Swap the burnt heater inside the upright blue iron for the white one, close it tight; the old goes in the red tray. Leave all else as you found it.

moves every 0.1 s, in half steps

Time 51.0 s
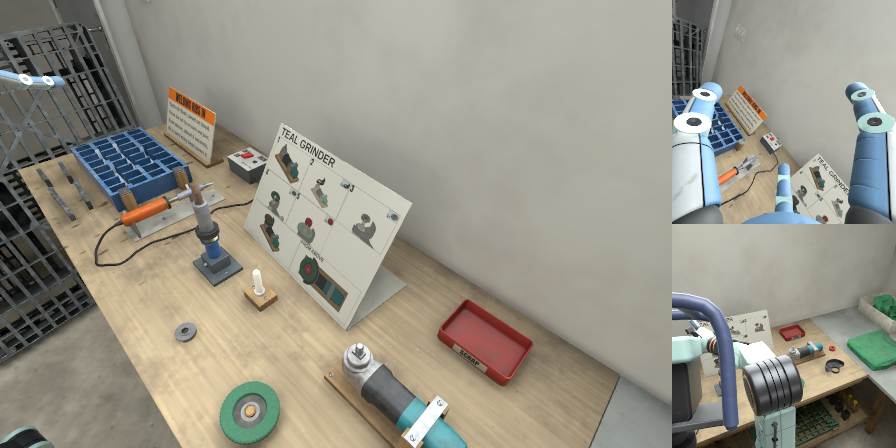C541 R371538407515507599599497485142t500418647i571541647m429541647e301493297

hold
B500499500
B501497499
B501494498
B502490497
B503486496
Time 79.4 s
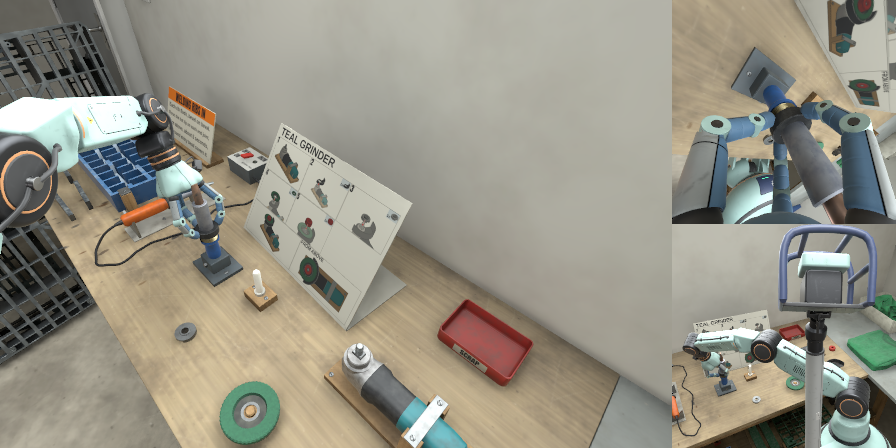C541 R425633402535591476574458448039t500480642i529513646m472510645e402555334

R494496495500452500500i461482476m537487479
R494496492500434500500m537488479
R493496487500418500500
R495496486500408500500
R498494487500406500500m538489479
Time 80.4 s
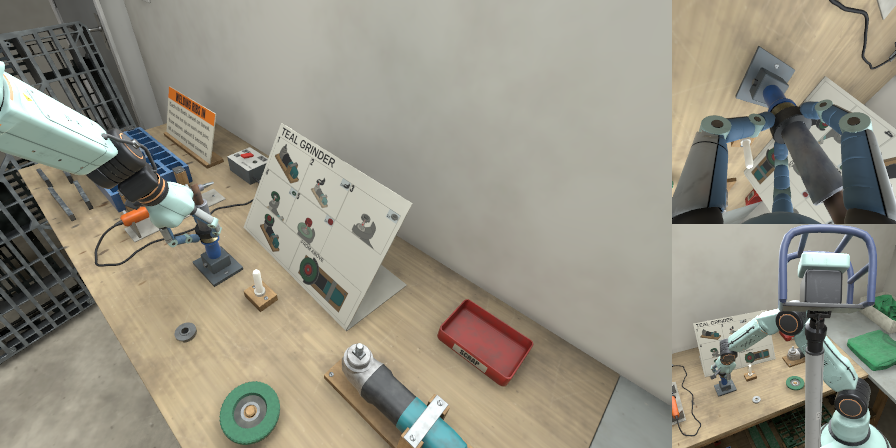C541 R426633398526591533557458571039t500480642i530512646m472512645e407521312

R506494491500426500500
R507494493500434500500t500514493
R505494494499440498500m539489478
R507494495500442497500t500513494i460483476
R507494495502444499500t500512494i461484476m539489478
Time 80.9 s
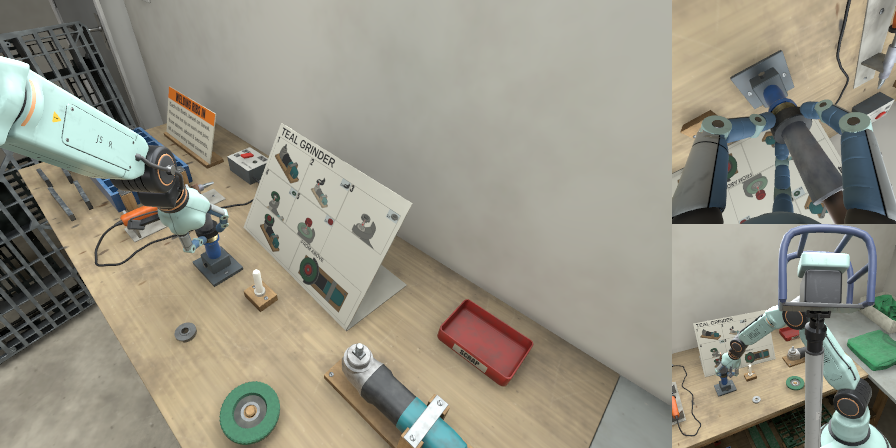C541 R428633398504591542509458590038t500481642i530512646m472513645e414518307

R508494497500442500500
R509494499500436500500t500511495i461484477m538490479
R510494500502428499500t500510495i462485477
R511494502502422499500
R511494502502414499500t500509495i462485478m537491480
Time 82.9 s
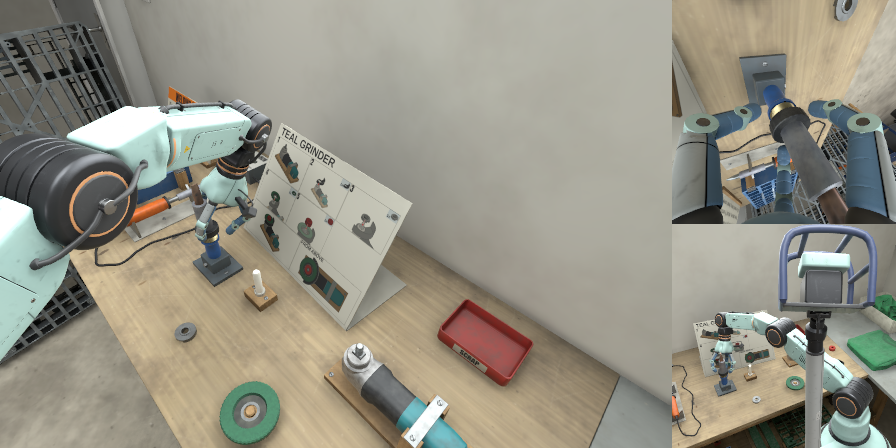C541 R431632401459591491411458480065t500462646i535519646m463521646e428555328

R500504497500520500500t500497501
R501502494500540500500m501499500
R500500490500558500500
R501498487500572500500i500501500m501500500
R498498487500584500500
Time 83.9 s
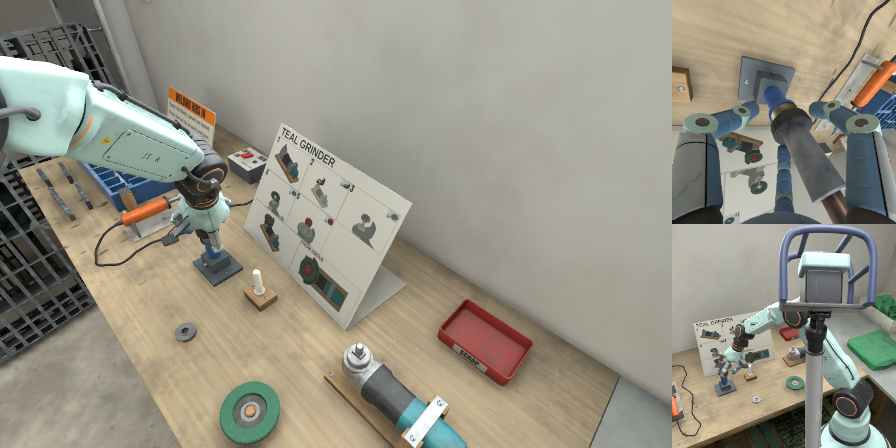C541 R429633397481591538460458581065t500460647i535520647m465520647e422523309

R489498495500578500500
R490500497500570500500
R490500500500562500500
R491500501500558500500
R491500501501556502500
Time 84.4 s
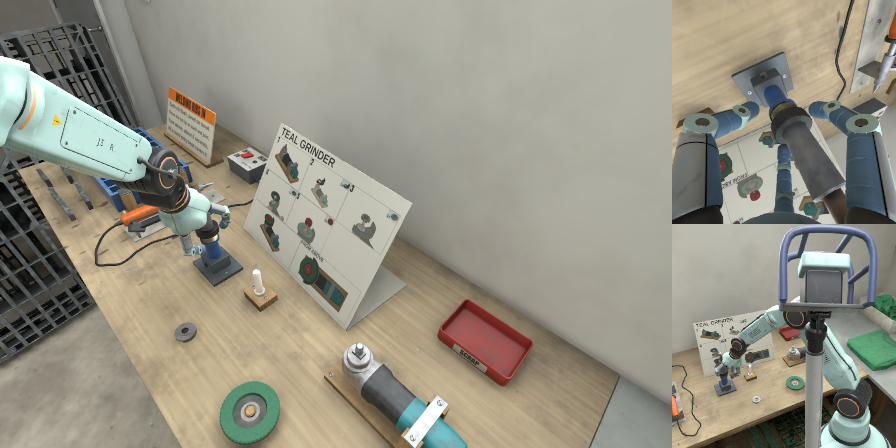C541 R427633397506591542513458590065t500460647i535520647m465520647e414518307

R491500501501556502500
R492500503500558500500
R493500505500562500500
R492500506500572500500
R490500510500584500500
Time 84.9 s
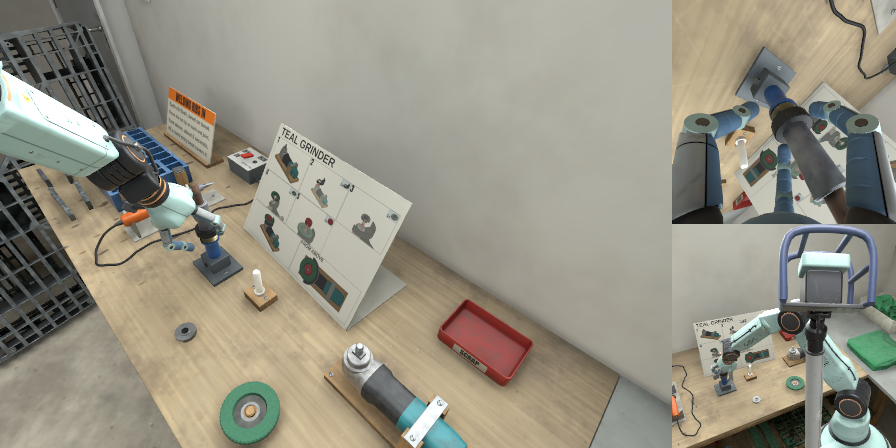C541 R426633398528591531561458567065t500460647i535520647m465520647e408520310

R489500513500592500500
R492500513500592500500
R495500513500592500500
R498502514500590500500
R499502513500588500500
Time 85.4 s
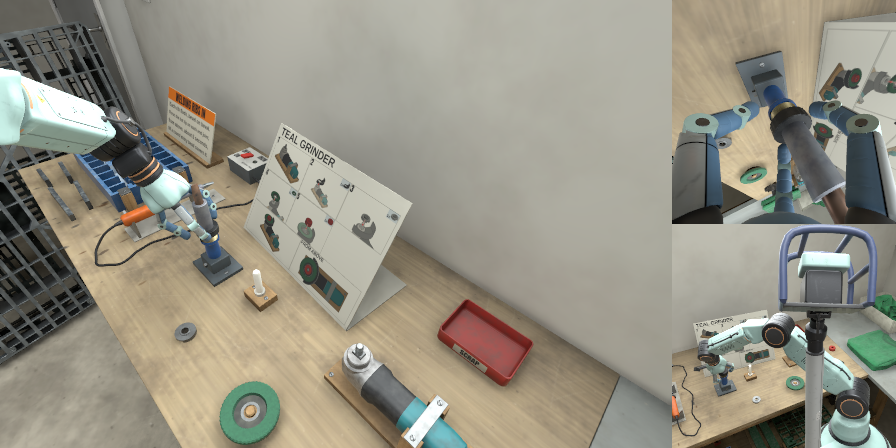C541 R425633401542591499591458498065t500460647i535520647m465520647e401533323

R502502513500588500500t500506500i495496500m505497500
R504500512500580500500t500512500i489493500m510494500
R504500509500568500500t500512500m510494500
R503500505500548500500t500507498i489495497m510494497
R504502502500530500500t500514493i475488488m523487489
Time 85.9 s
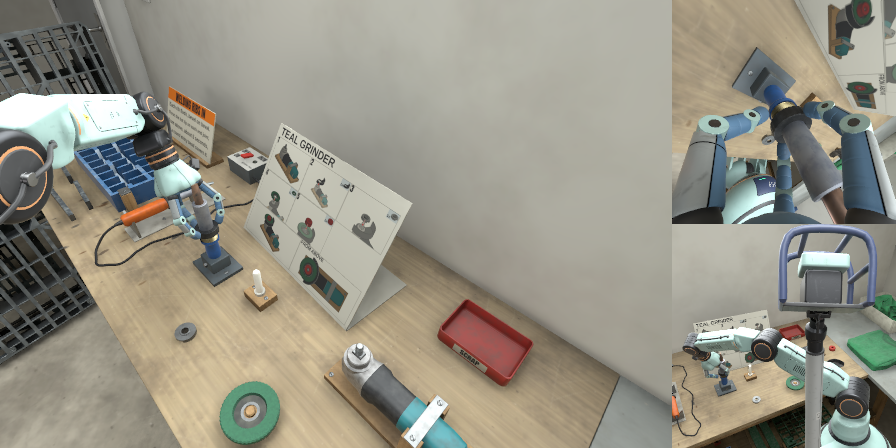C541 R425633403534591475573458446047t500472646i531515647m471516647e402553333

R503502500500514500500t500523487i463481477m535480478
R498500501500502500500i462482477
R496500501500490500500t500518491i460483475m538481476
R494498499500478500500t500516492m538482476
R494498495500458500500i460484476
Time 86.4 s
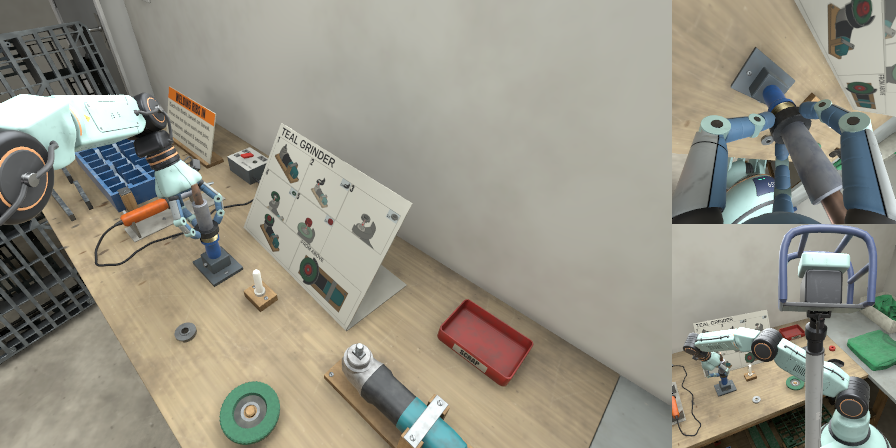C541 R425633402536591477576458451039t500480641i529511645m472513645e402553333

R494498492500438500500
R493496487500422500500i461486477
R495496486500412500500m538483476
R497496485500406500500
R498494484500406500500i461487477
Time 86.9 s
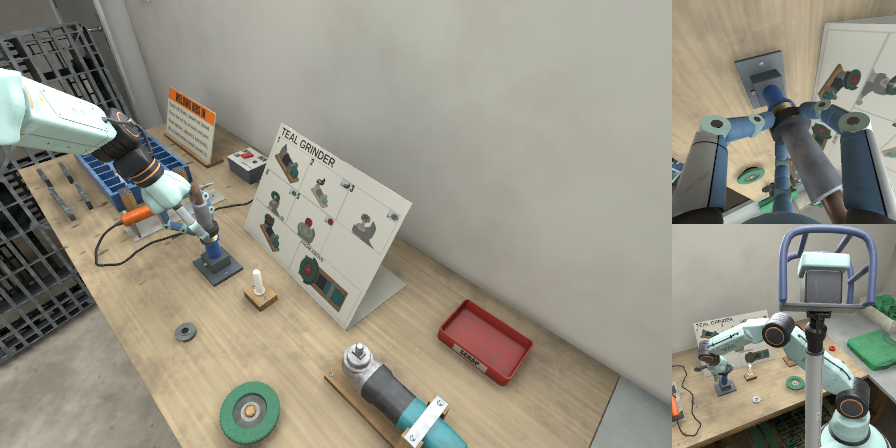C541 R425633400542591507589458515039t500480642i529511645m472513645e402533323

R501494484500406500500
R504494485500406500500t500515493
R507494485500406500500m538484477
R507494485500408500500
R506496488500422500500i460488477
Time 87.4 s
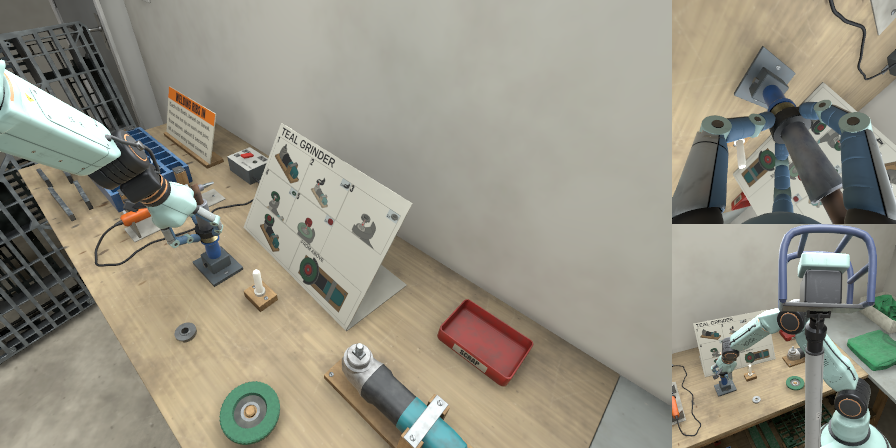C541 R426633398523591535549458576039t500481642i529511645m472513645e408520310

R507496490502432499500t500514492m539484476
R507494493502438499500t500513493i461488478m538484477
R508494494500440500500m538485477
R508494494500442500500
R511494495502442499500
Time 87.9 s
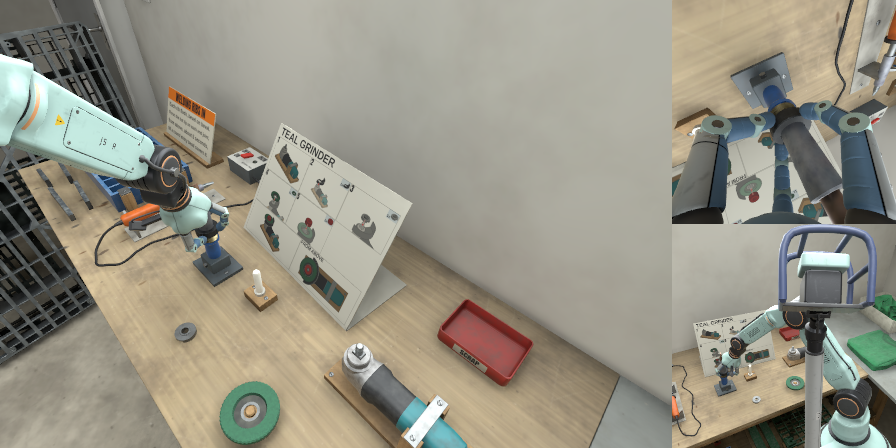C541 R428633398501591541503459591039t500481642i529512645m471513645e415518307

R512496496502436499500
R513494498502426499500m539485477
R513494501503418500500t500512494
R514494502503414500500m539485476
R513494505502410499500
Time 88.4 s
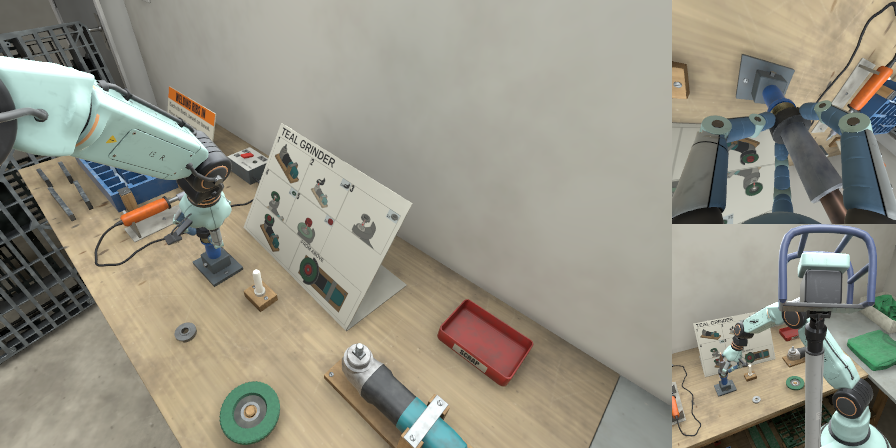C541 R430633398473591532443458571039t500481642i529512645m471513645e423524310

R512494506502406499500m540486476
R511494509503408500500i461488478
R508494511503410500500t500512494
R505494511502412499500
R504494509500420500500t500511494
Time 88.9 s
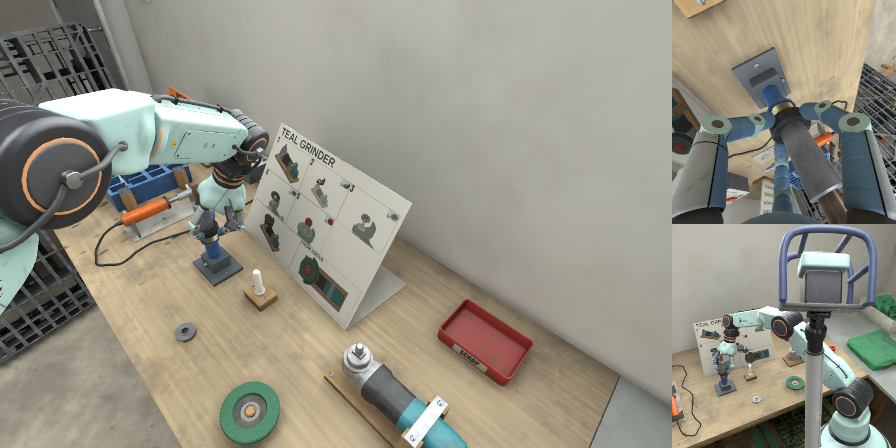C541 R431633400458591502409458506039t500480642i529512645m471512645e428542322

R503494508500436500500t500507497i474492489m525489488
R502496506501456502500t500501500i495499499m505498499
R502496503501474502500t500498500i501501500m499501500
Rt500497500i503502500m498502500
Rt500489501i506504500m495505500
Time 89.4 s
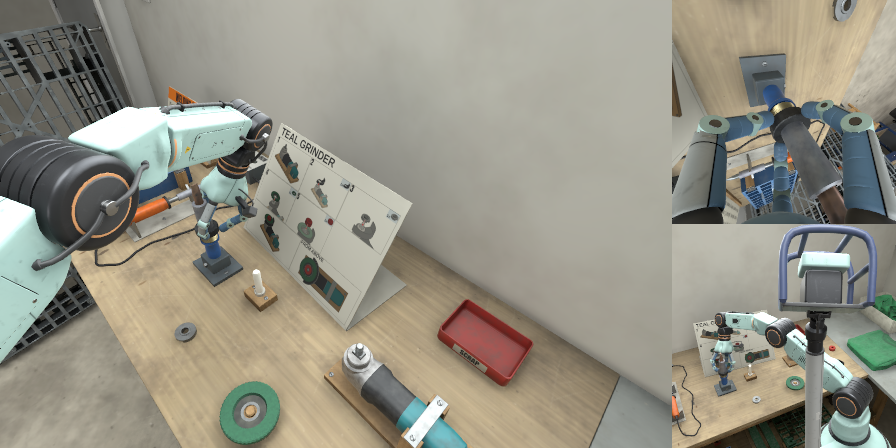C541 R431632401459591490412458479045t500478642i531513646m468513646e428555328

Rt500485503i507507500m494507500
Rt500486503i504506500m495508500
Rt500491503i501504501m499504501
Rt500495502
R499500498500506500500
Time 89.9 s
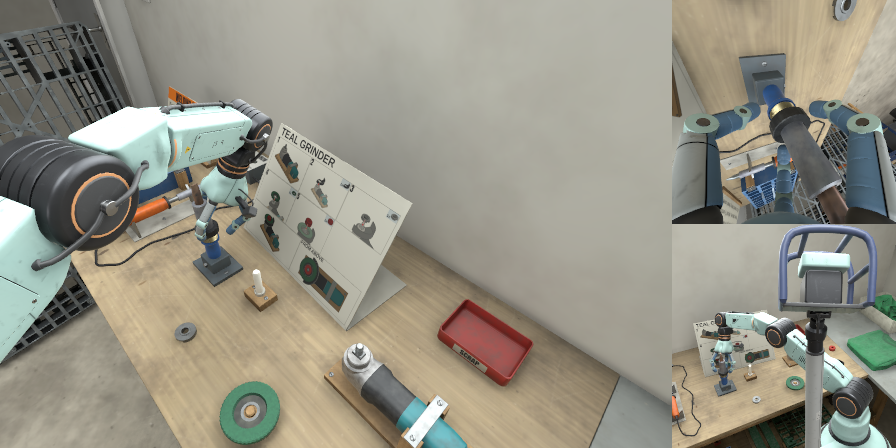C541 R431632401459591491412458480065t500461646i536520647m464521647e428555328

R500502497500516500500m501499500
R501502494500534500500t500499500
R500502490500554500500m501500500
R499500488500572500500
R498498487500584500500
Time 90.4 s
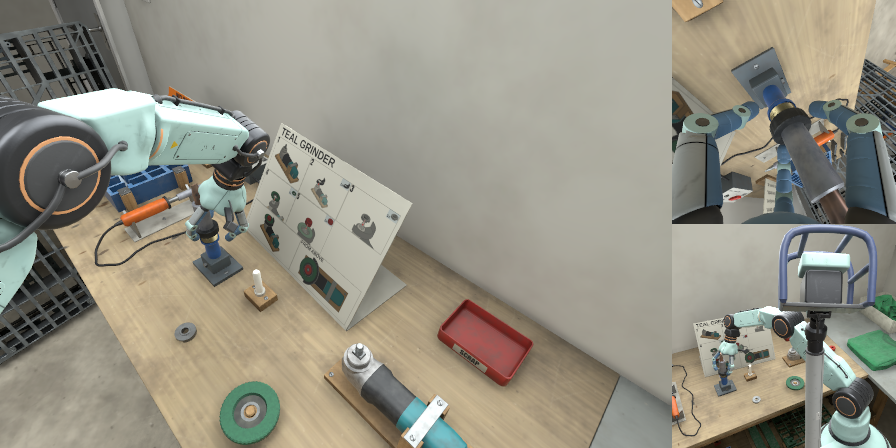C541 R431633400459591510412458522065t500460647i535520647m465520647e428542321

R495498486500590500500
R493498487500590500500
R492500489500588500500
R490500490500588500500
R490500493500584500500
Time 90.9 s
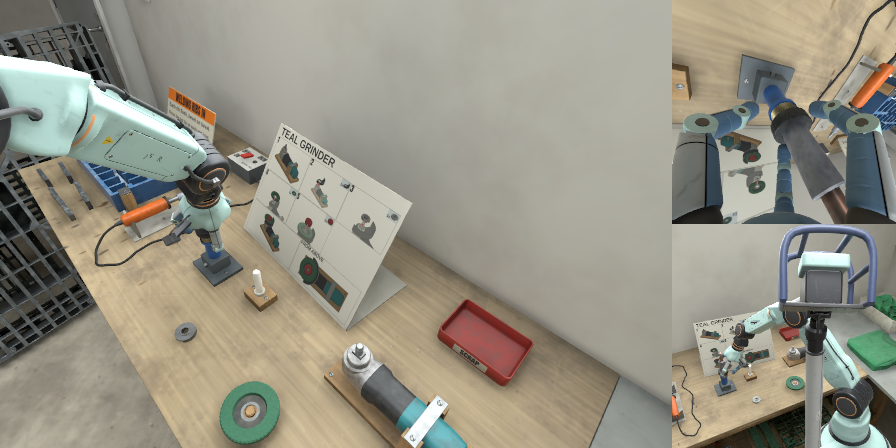C541 R429632397480591538458458580065t500460647i535520647m465520647e422523309

R489500495500576500500
R489500498500570500500
R490500500500564500500
R490500500500558500500
R491500501498556501500
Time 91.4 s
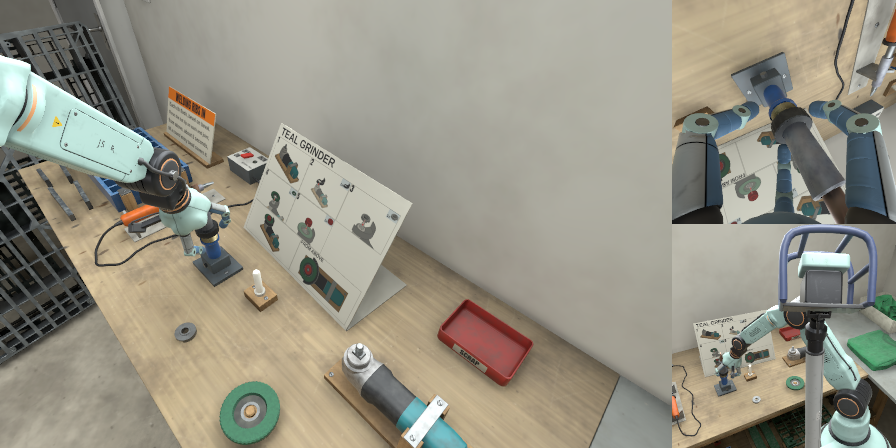C541 R427633397505591542511458590065t500460647i535520647m465520647e415518306

R491500501498556501500
R492500503500558500500
R493500505500560500500
R492500506500570500500
R490500510500584500500
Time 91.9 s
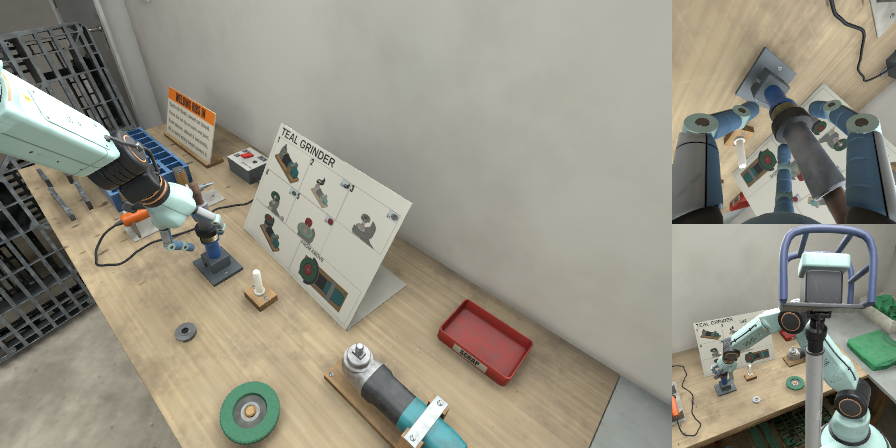C541 R426632398527591532559458569065t500460647i535520647m465520647e408519310

R491500511500588500500
R492500513500590500500
R495500513500592500500
R497502512500592500500
R499502513500590500500
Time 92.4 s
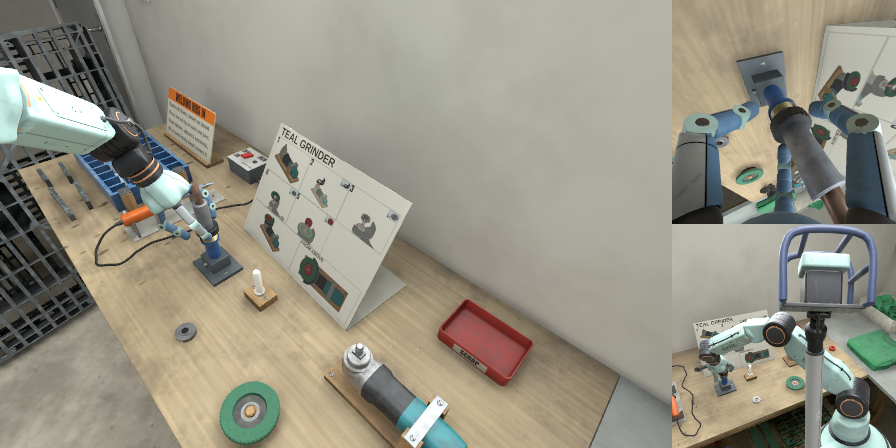C541 R425632400542591501591458501065t500460647i535520647m465520647e402532322

R500500514500590500500t500504500i496498500m503498500
R504500512499582498500t500512500i489494500m511494500
R504500509499572498500t500512500m511494500
R505500507500552500500t500506498i491495497m508495497
R502502503500532500500t500512494i478489490m520488490
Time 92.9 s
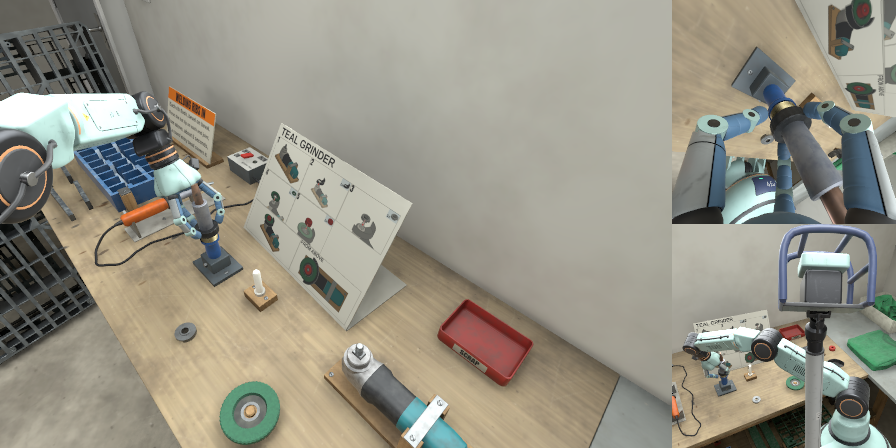C541 R425632402534591475574458447049t500471646i531515647m471517647e402553333

R501502502500516500500t500522489i465482480m533481480
R498500501t500524488i460480475m537479476
R496498501500492500500i460481475m538480476
R494498499502482499500t500518491
R493498497502462499500
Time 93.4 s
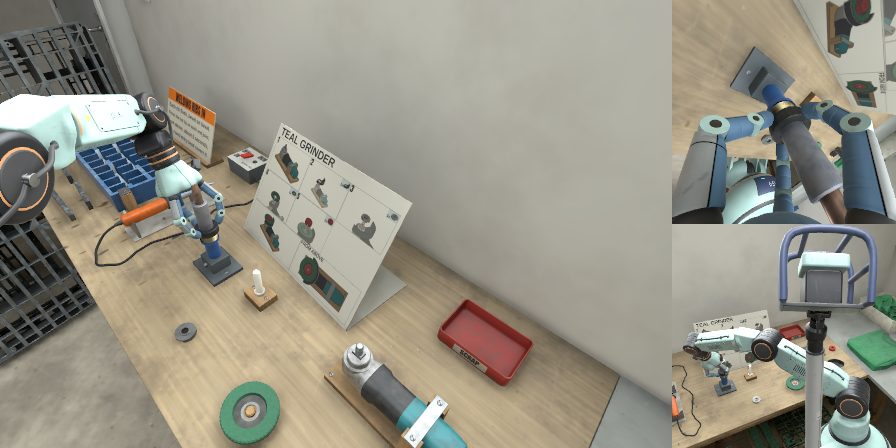C541 R426633402535591477575458449041t500479642i530513646m473514645e402553333

R493498493500442500500i459482475
R493496490500424500500m538481476
R493496487500412500500
R495496486500408500500
R497494485500406500500
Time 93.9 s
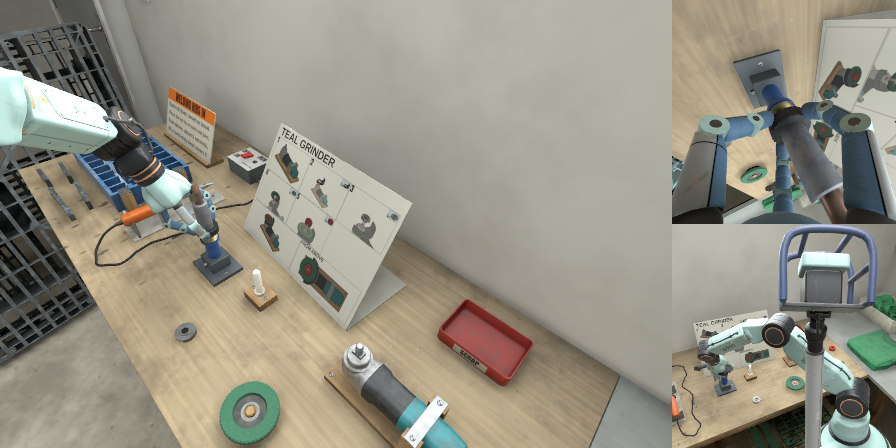C541 R425633400542591506590458512041t500479642i530513646m472514645e402533323

R500494486500406500500
R501494484500406500500m538483476
R504494485502406499500
R505494487502408499500
R506492488500418500500
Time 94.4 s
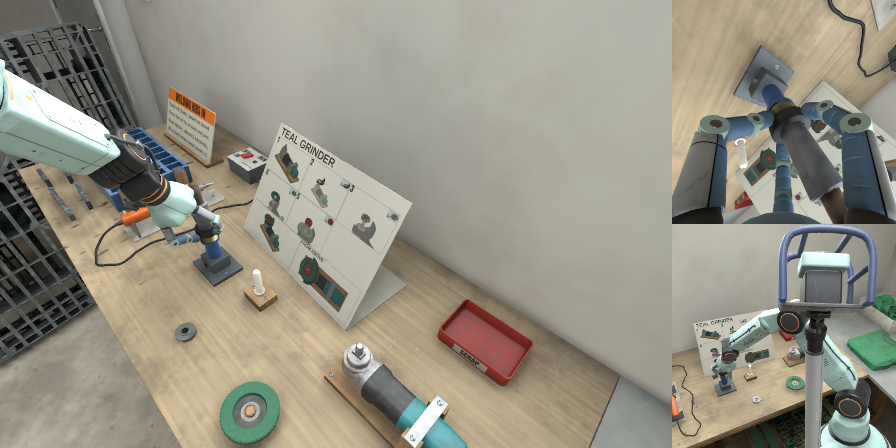C541 R427633398523591535551458575041t500479642i530513646m472514645e408520311

R505492489500430500500
R506494491502438499500
R506494491502440499500t500517491i459482474m539483475
R507492493500442497500
R507492493502442499500
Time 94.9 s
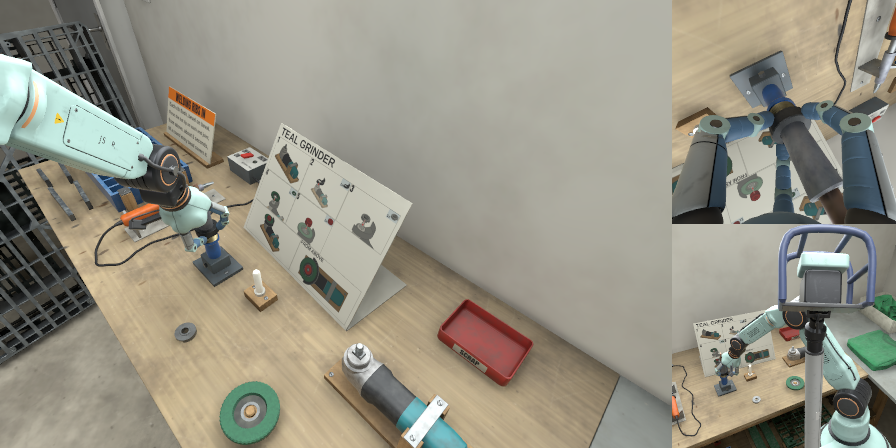C541 R428633398502591541505459591041t500479642i530513646m472514645e414518307

R510494493502438499500
R511492495502428499500
R510492497502420499500i459482474m540484475
R513492501502414499500t500516492
R514492502503410500500
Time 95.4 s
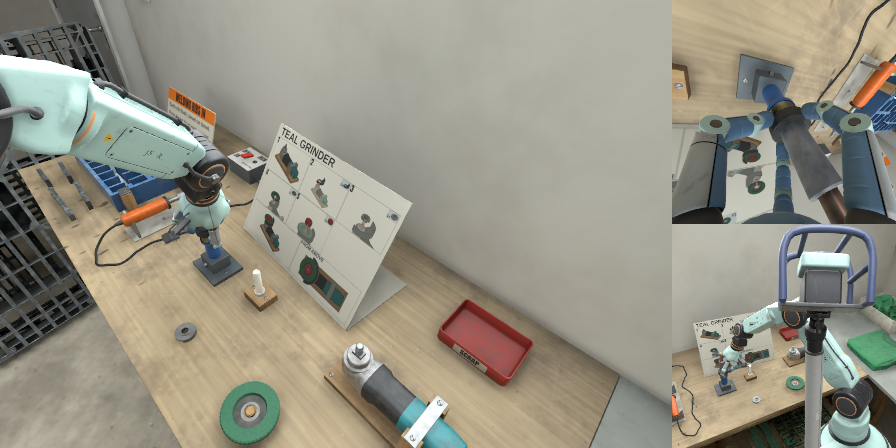C541 R430632399475591533446459573041t500479642i530513646m472514645e422523310

R512492503503406500500i459483474
R511492505502406499500
R510492507502408499500
R509492509503410500500
R506494508503418500500
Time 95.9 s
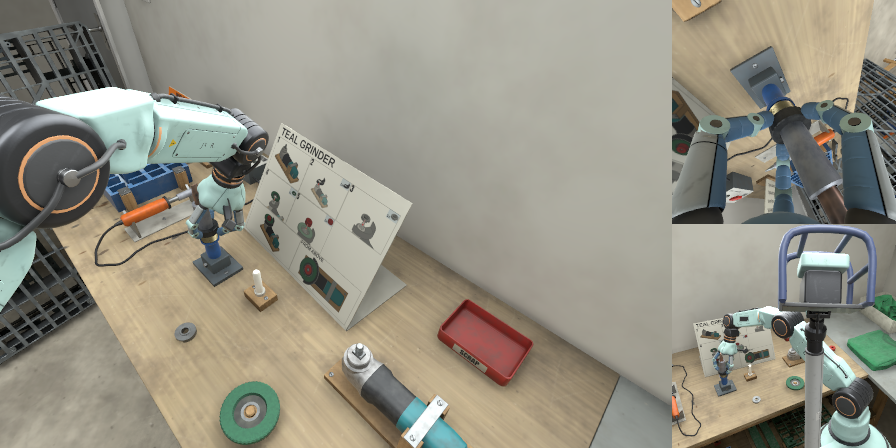C541 R431632401458591504410458509041t500479642i530513646m473514645e428542321

R505494507503430500500
R502500506500452500500
R500502503500472500500
R500500500502486499500
hold
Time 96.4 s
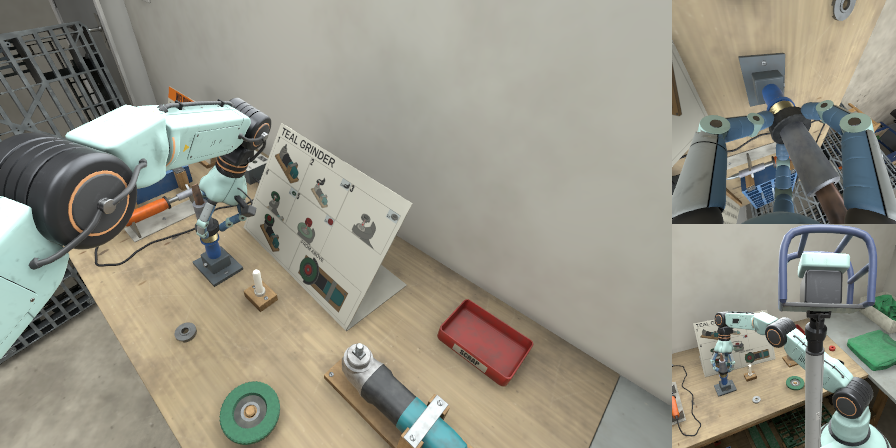C541 R431631401459591491412458479041t500479642i530513646m472514645e427554328

hold
Rt500515493i460482475m539484476
Rt500507497i478491492m521492492
Rt500499500i500500501m500500501
Rt500498500i502501500m498501500
